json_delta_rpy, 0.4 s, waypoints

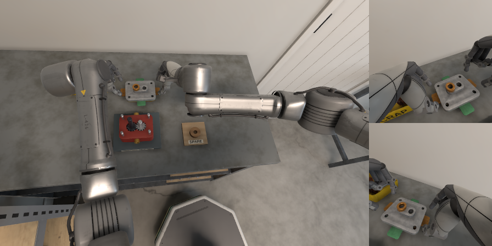R 717 82 924, 8 37 -93, 98 -21 0, 29, tips 14 20 134, 17 81 135, 7 47 80, -11 43 71. L 746 222 926, -8 -37 -93, -98 21 0, 28, tips 14 -20 134, 16 -81 135, 7 -47 80, -11 -43 71. Base. Camera 329 208 1506, 33 -26 -91, -33 -93 15

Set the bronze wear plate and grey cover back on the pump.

{"right": {"position": {"x": 2.1, "y": 4.9, "z": -41.4}, "rotation": {"roll": 0.0, "pitch": 0.0, "yaw": 1.5}, "thumb": {"thumb_x": -0.2, "thumb_y": -0.3, "thumb_z": 0.1}, "index": {"index_x": 0.0, "index_y": 0.1, "index_z": 0.0}, "middle": {"middle_x": 0.0, "middle_y": 0.0, "middle_z": 0.1}, "ring": {"ring_x": 0.0, "ring_y": 0.0, "ring_z": 0.1}}, "left": {"position": {"x": -2.9, "y": -3.5, "z": -43.1}, "rotation": {"roll": -0.1, "pitch": 0.1, "yaw": 1.5}, "thumb": {"thumb_x": -0.2, "thumb_y": 0.1, "thumb_z": 0.0}, "index": {"index_x": -0.1, "index_y": 0.0, "index_z": 0.0}, "middle": {"middle_x": -0.2, "middle_y": -0.1, "middle_z": -0.1}, "ring": {"ring_x": 0.0, "ring_y": 0.3, "ring_z": 0.0}}, "base": {"forward": -0.1, "left": -0.1, "turn_left": 0.0}}
